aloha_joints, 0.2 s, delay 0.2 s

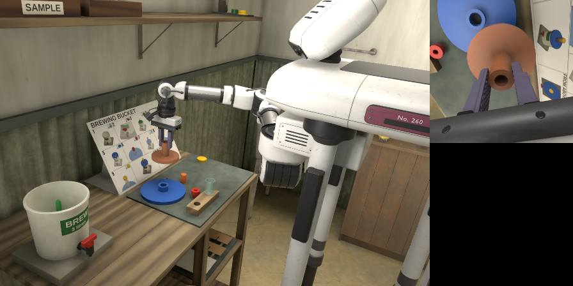R joints 64 102 -87 94 -78 91 -61, 753 -144 184, 0 0 -100, 100 4 0, 30. Torso joints 631. Base. Camera -4 817 722, 45 -80 -39, -85 -51 8
[1.115, 1.787, -1.525, 1.647, -1.353, 1.596, -1.070, 0.27, 0.631, 0.000, 0.000, 0.000]

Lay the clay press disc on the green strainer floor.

[0.980, 1.850, -1.473, 1.687, -1.274, 1.626, -0.879, 0.00, 0.631, 0.000, 0.000, 0.000]
